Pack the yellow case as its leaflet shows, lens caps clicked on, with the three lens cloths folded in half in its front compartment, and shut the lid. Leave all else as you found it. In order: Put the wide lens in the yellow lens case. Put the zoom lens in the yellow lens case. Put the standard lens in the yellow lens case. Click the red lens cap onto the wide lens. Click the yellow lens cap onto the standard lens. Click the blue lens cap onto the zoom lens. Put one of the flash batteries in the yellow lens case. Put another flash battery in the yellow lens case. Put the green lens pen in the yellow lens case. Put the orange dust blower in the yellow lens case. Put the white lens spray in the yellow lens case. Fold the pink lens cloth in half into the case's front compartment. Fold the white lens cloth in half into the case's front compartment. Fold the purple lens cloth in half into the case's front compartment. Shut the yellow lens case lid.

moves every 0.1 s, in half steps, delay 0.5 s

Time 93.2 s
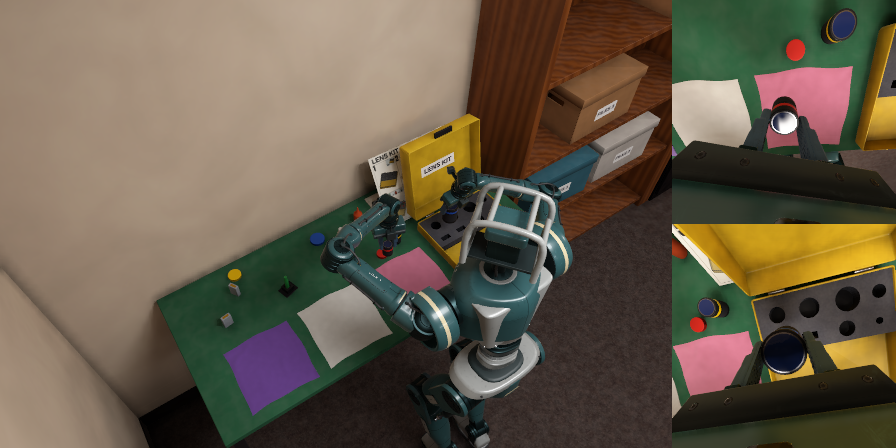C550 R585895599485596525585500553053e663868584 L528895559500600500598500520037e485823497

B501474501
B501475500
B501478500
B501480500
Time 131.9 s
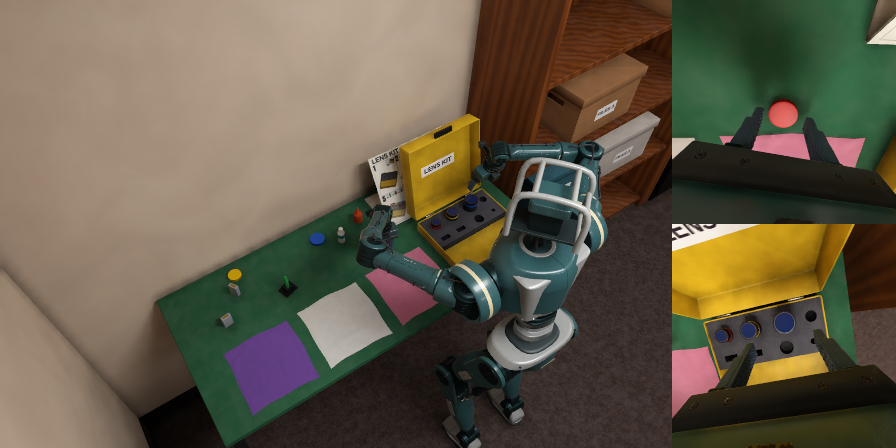C550 R614889623484596525585500553080e698844608 L522932581500600500595500530056e510845514

Le503492505
hold
hold
L500500500499500502460
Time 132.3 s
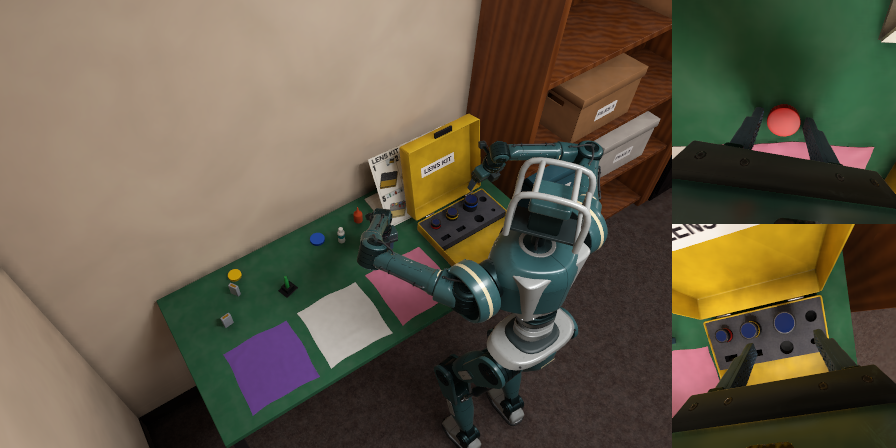C550 R614889623484596525585500553080e698844608 L522937581500600500595500530056e510848515

L500500500499500502460
L498502499500500500460
L498502499500498500460
L498502499500498500490
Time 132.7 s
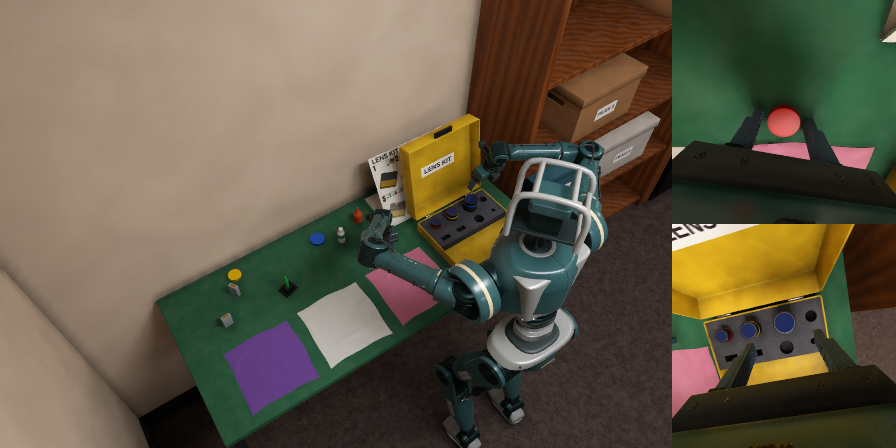C550 R614889623484596525585500553080e698844608 L522937581500600500595500530056e511847516

L497502501500500500490
L497502501498500499490
L500502500
hold
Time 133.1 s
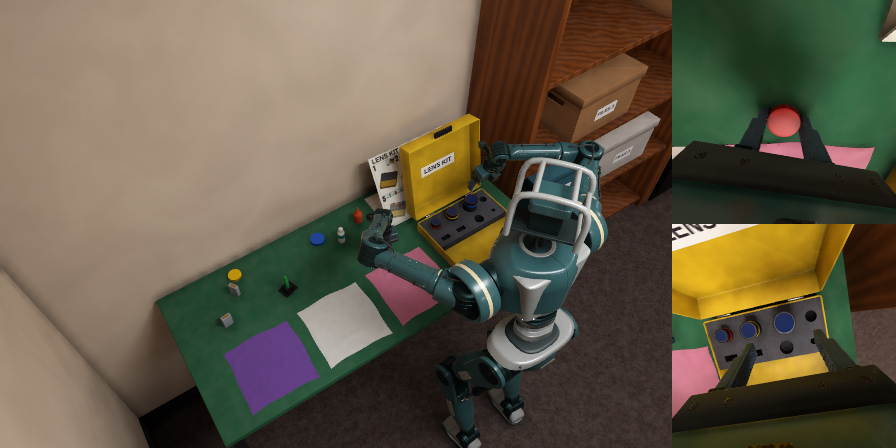C550 R614889623484596525585500553080e698844608 L522937582500600500595500530043e511847516

hold
hold
L500494500
R502500501 L503484499
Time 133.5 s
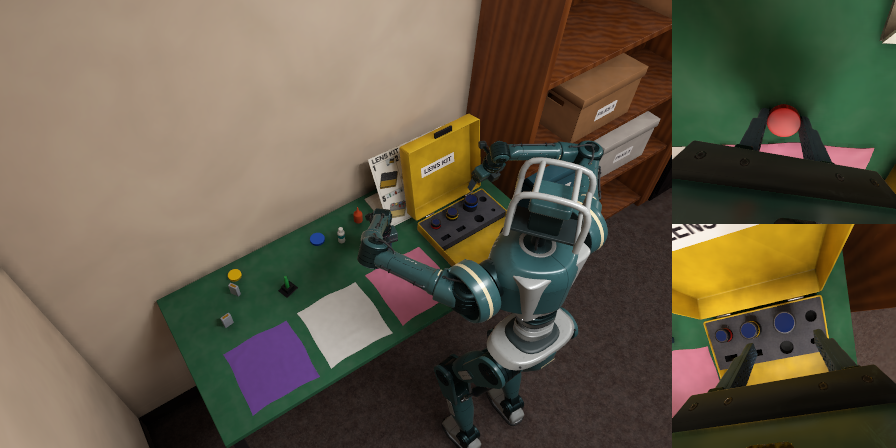C550 R614889623484596525585500553080e698844608 L522937582500600500595500531042e511847516

R506500502 L511464499
R509500503 L521448501
R511500506 L537442504
R513500506 L554446509500500500500
R513500506 L565450513
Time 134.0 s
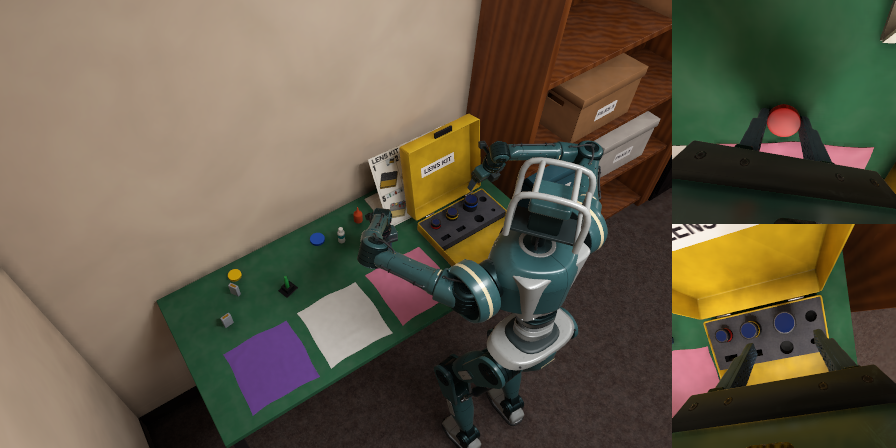C550 R614889623484596525585500553080e698844608 L522937581500600499595500531042e511847516

R511500504 L571454515e521468526
R511500504 L573460516
R513500506 L571466521500502500500
R513500506 L572478530500504500500
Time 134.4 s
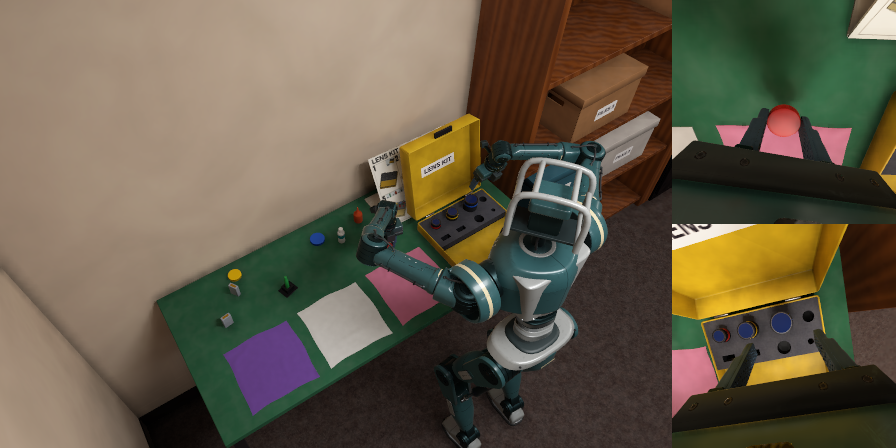C550 R616889624484596525585500553080e699844607 L528926582500600500595500531042e510841515

R511500506 L571488540500506500500
R511500506 L571498547500508500500e550502552
R513500506 L570502549502508501500e556504554
R513500504 L570504549502508501500e559508551
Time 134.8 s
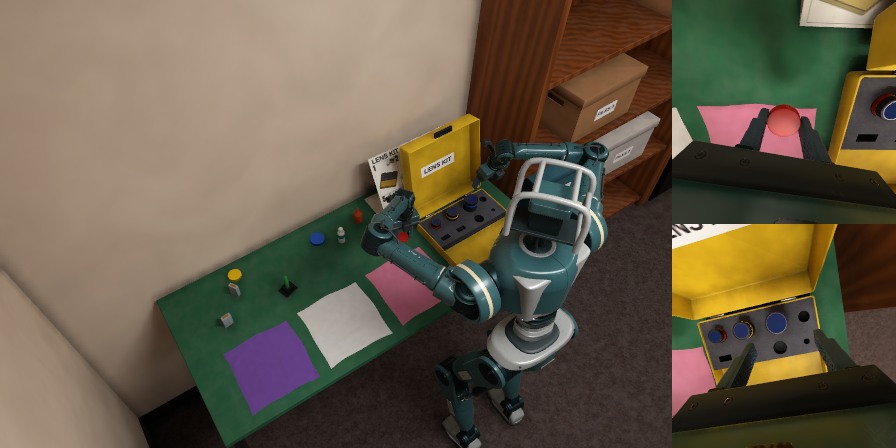C550 R619889625484596525585500553080e702844606 L543916585500600500595500531042e514835519

R511500504 L566504547500508500500
R511500506 L556510542500506500500
R513500506 L546516534500504500500
R511500504 L530522525
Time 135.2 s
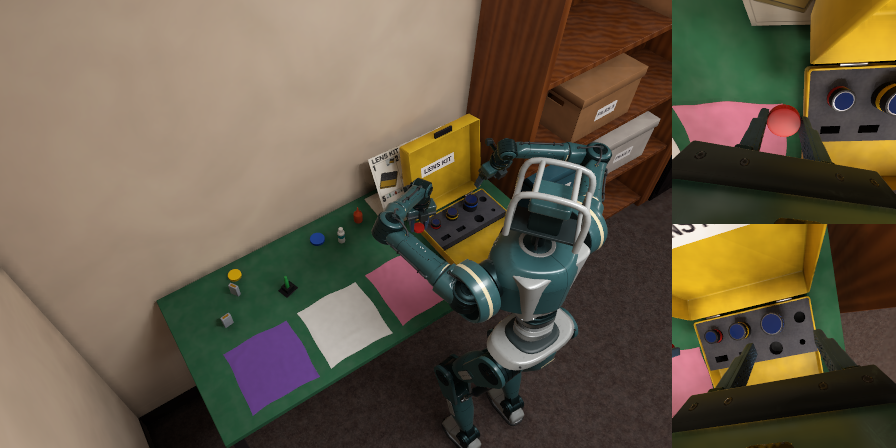C550 R621889626484596525585500553080e704844605 L559914594500600499597500526042e523834530

R509500503 L516524516
L508520509
R504500501 L503512505
R502500501
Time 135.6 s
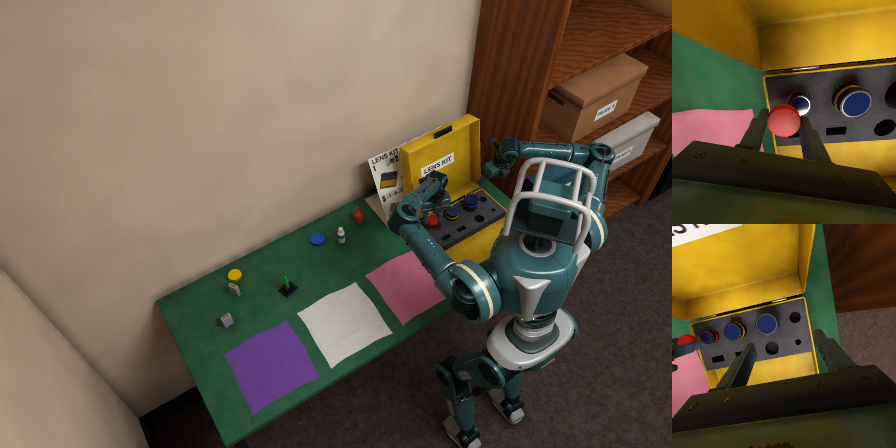C550 R624889628484596525585500553080e707844604 L573916603499600499598501521042e536838540

hold
hold
L500500500
L502502501
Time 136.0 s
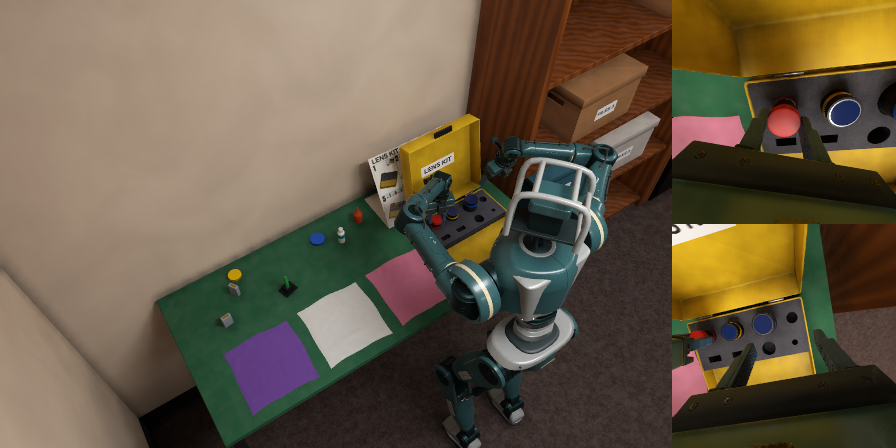C550 R626889628484596525585500553080e708844603 L576920606500600499598501521042e542842543

L502506501
L499510502
L499514502
L500514500
L501516498
L500514500
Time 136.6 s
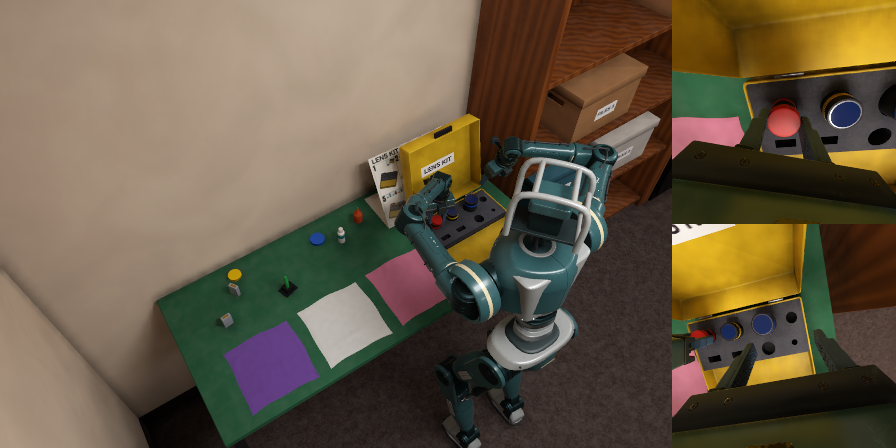C550 R626889628484596525585500553080e709844603 L576921606499600499598501521042e542843544

L500514500
L500518500
L500518500
hold
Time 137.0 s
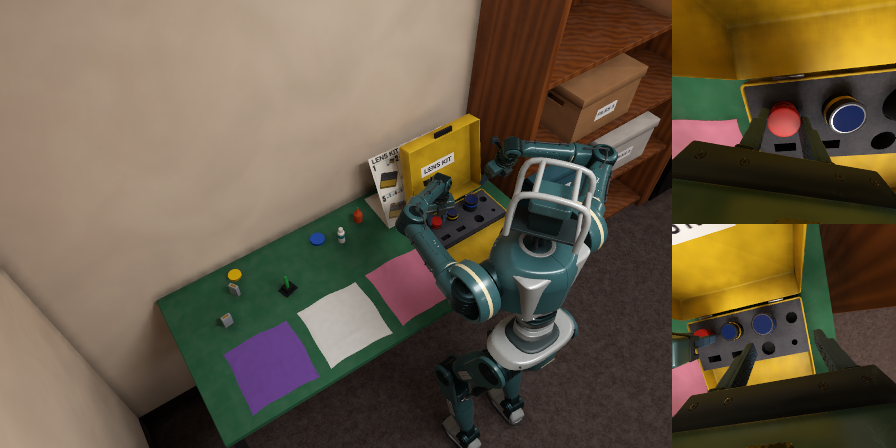C550 R626889628484596525585500553080e709844603 L576923607499600499598501521042e543844544

hold
L500512500
L501506498
L501498498
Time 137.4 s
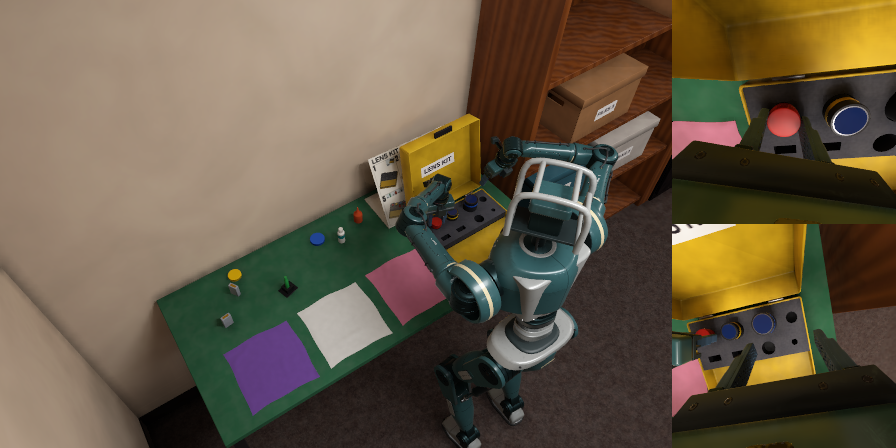C550 R626889628484595525585500553080e709844603 L576924607499600500598501521042e543845544

L500492500
L500492500
hold
hold
hold
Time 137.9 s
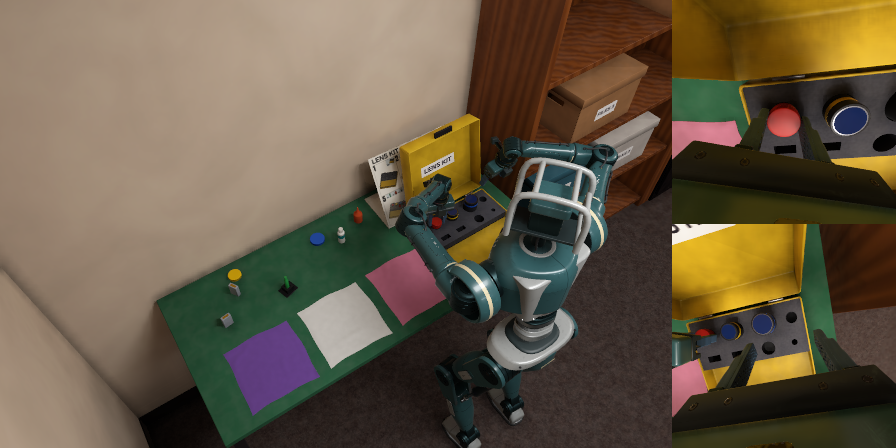C550 R626890628484596525585500553080e709845603 L576924607499600500598501521042e542845544

L500492500e501486498
Re503494499 L500488500
hold
hold
L500500500
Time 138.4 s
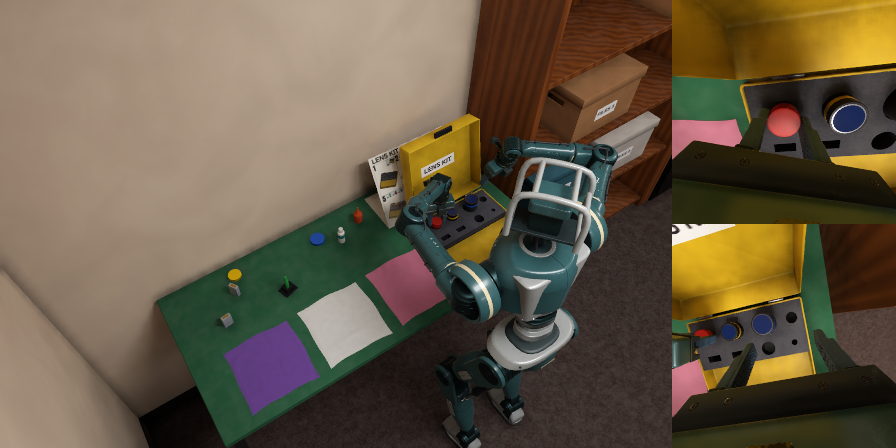C550 R626889628484596525585500553080e709844603 L576923606499600499598501521042e542845544

hold
hold
hold
L500508500
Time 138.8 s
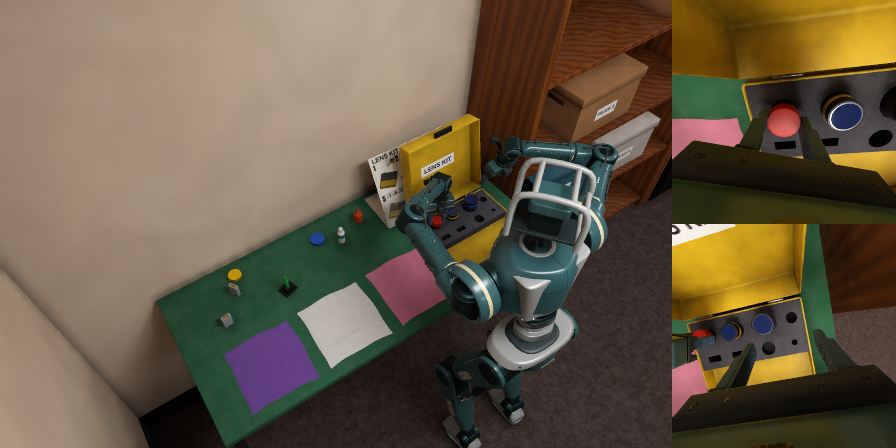C550 R626889628484595525585500553080e709844603 L576922607499600499598501521042e543842544

L500514500
L500512500
hold
hold
hold
